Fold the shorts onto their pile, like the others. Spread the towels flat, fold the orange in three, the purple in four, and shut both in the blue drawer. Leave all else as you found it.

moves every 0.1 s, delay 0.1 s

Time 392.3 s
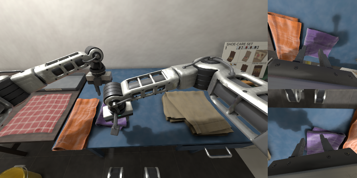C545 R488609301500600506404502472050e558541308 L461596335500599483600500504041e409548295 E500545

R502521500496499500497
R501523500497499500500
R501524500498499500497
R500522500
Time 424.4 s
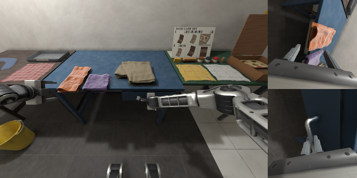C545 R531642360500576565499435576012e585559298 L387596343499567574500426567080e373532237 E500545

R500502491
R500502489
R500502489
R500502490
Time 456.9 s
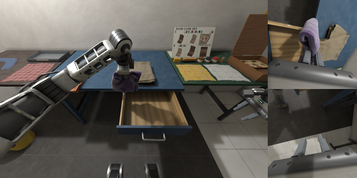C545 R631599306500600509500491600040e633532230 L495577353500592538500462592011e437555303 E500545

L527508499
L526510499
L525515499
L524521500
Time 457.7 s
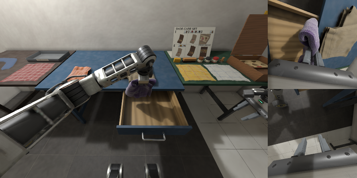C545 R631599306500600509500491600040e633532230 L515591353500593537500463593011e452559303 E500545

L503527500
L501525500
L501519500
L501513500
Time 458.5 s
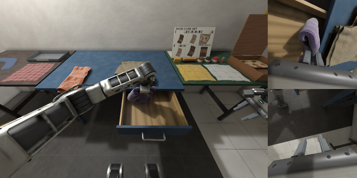C545 R631599306500600509500491600040e633532230 L517606353500593537500463593011e453565300 E500545

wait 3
L501501498
L502503496500500500500
L503506493501500500500
L504508491502500500500
L505510489
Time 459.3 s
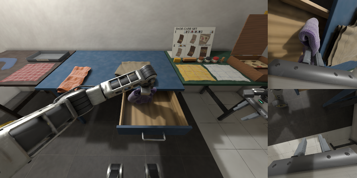C545 R631599306500600509500491600040e633532230 L518608350500592540500460592011e453567299 E500545

L505511487
L504512486500500500500
L503512486
L503512485
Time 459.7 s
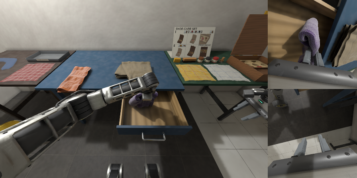C545 R631599306500600509500491600040e633532230 L520613345500591540500460591011e453569297 E500545

L503512486
L503513486
L502513487
L502514487498500500500
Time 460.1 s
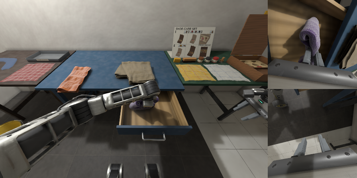C545 R631599306500600509500491600040e633532230 L521619339500591541500459591011e453574294 E500545

L502514487
L502514487497500500500
L502515486495500500500
L502515487494500500500
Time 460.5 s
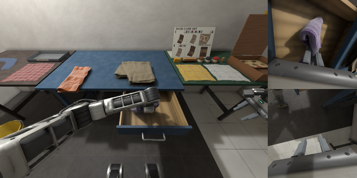C545 R631599306500600509500491600040e633532230 L522625333500593537500463593011e453577292 E500545

L501515487494500500500
L501515486494500499500
L501515486493500499500
L500516486492500500500
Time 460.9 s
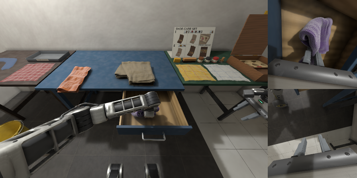C545 R631599306500600509500491600040e633532230 L523632327500596529500471596011e454580289 E500545

L500515487492500500500
L500513487492500500500
L500511489493500500500
L500508491494500500500
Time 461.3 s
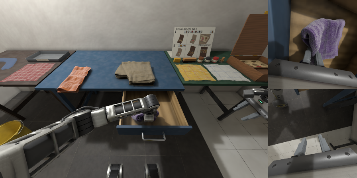C545 R631599306500600509500491600040e633532230 L523637322500598519500481598011e455582287 E500545

L500506494495500500500
L500503497
hold
hold
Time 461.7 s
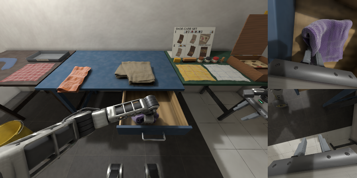C545 R631599306500600509500491600040e633532230 L523639321500599515500485599011e455582287 E500545

L500501496
L500501492500500500510
L499501492500500500509
L500500494500500500512
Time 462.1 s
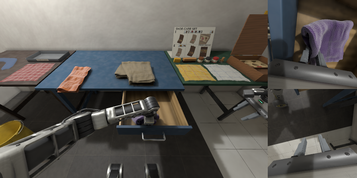C545 R631599306500600509500491600040e633532230 L523639318500599516500484599022e454583286 E500545

L500500496499500500500
L500499495498500500515
L500497494497500500500
L500495493497500500500
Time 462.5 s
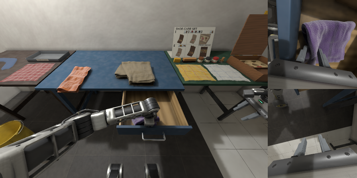C545 R631599306500600509500491600040e633532230 L523639316500599513500487599036e454584286 E500545

L500492493498500500500
L500489493498500500500
L500484495497500500500
L500478499497500500504
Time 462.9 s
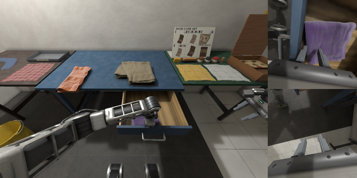C545 R631599306500600509500491600040e633532230 L523634313501600510500490600036e454583286 E500545

L500471504
L500467508500500501510
L500466513501500501500
L500467517502500500510
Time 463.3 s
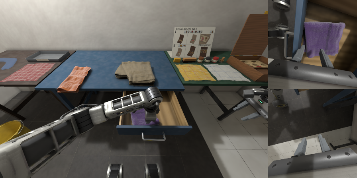C545 R631599306500600509500491600040e633532230 L523620316500600509500491600050e455578291 E500545

L500473519502500500500
L500480517502500500500
L500490510
L500497503
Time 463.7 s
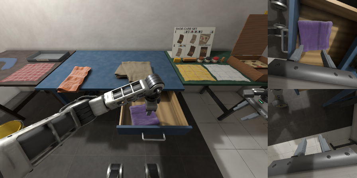C545 R631599306500600509500491600040e633532230 L523612323500599512500488599060e456573294 E500545

hold
hold
L500500500500502500500
L500500500501504501503
L500501501501507501500
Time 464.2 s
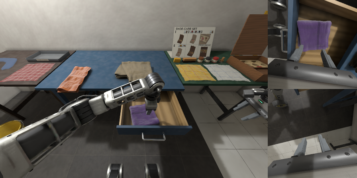C545 R631599306500600509500491600040e633532230 L523611323500599512503488599063e456573294 E500545

L500501501500510501500
L500501500500512501500
L500501500501514502503
L500501500501514502500
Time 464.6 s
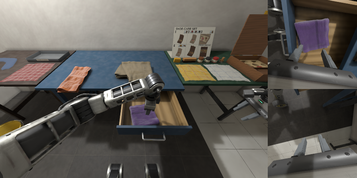C545 R631599306500600509500491600040e633532230 L523612323500599513521487597066e455572295 E500545

L500501501501514502500
L500502501501514502500
L500502500501515502503
L500502500500514502500
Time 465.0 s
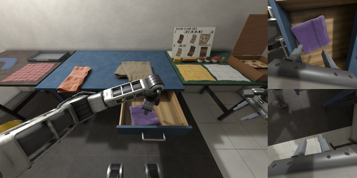C545 R631599306500600509500491600040e633532230 L523613323500599514541487590069e454570296 E500545

L500502500500514502500
L500503500501514502500
L500503500501514502500
L500503501501515502500
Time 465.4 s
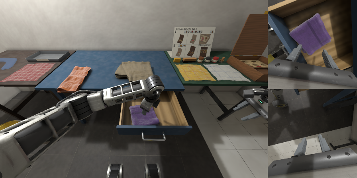C545 R631599306500600509500491600040e633532230 L523614323500599515558488581069e454569297 E500545

L500503501501515502503
L500504500501516503500
L500505500501517504500
L500506501501518504500
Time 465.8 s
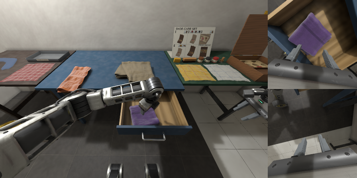C545 R631599306500600509500491600040e633532230 L523615324499599517578490562072e453567298 E500545

L500507500501518504503
L500508500501518504500
L500508501501518504500
L499508501501516504500
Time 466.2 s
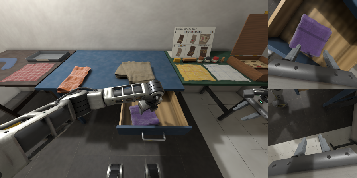C545 R631599306500600509500491600040e633532230 L523619324498598518592495539075e453566299 E500545

L500509500501514504500
L500510500501511504500
L500510500500509503500
L500511500500506501500
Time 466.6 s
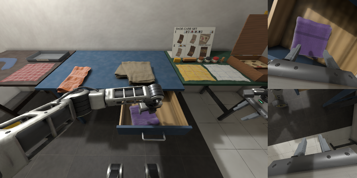C545 R631599306500600509500491600040e633532230 L523623324496598520598500522075e454566299 E500545

L500511499500503500500
L500512499
L500514500
L500516500
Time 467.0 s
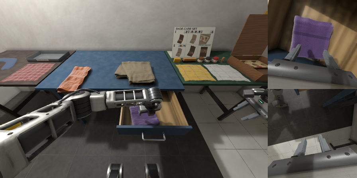C545 R631599306500600509500491600040e633532230 L523628324496598520598500519075e454568298 E500545

L500516499
L500516499
L500517499
L500517499
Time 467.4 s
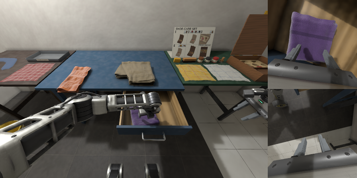C545 R631599306500600509500491600040e633532230 L523634324496598520598500519075e455570297 E500545

L500516499
L500514500
L500512500
L500509500
